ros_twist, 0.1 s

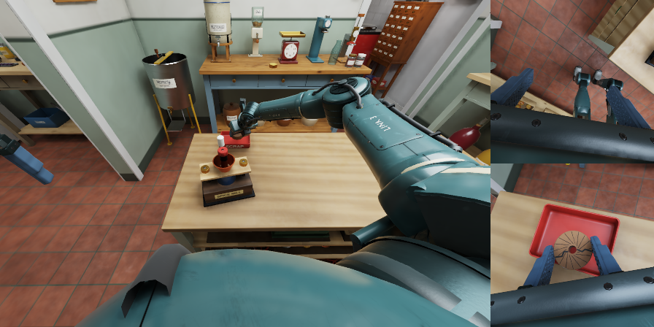R 711 -247 76, 62 6 -78, 8 -100 0, 54. L 421 292 299, 0 0 -100, 0 -100 0, 110. Base. Head -23 46. Camera 104 -31 528, 64 -27 -72, -39 -92 0

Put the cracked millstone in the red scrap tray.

right_twist: {linear: {x: 0.000, y: 0.000, z: 0.000}, angular: {x: 0.00, y: 0.00, z: 0.00}}
right_gripper: {position: 0.044}
left_twist: {linear: {x: 0.000, y: 0.000, z: 0.000}, angular: {x: 0.00, y: 0.00, z: 0.00}}
left_gripper: {position: 0.110}
cmd_vel: {linear: {x: 0.000, y: 0.000}, angular: {z: 0.00}}
head: {pan: 0.00, tilt: 0.00}
